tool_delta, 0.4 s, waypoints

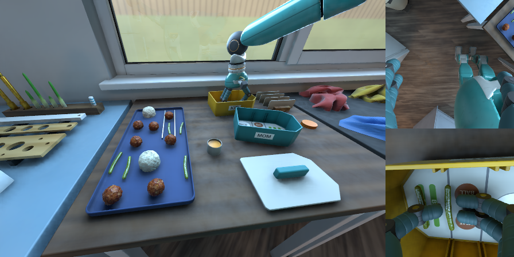R 190 253 526, 16 99 1, -97 16 -16, 16, tips 0 -17 129, 12 16 131, -12 16 131. L -303 -157 -126, 0 100 0, 70 0 72, 126, tips 0 75 145, 12 -74 147, -12 -74 147. Base. Head -46 36. Camera 267, 0 58 81, 100 0 0

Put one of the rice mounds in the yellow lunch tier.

R495484480543500499514t500490501i500510500m500509500 L500500500 B500500500
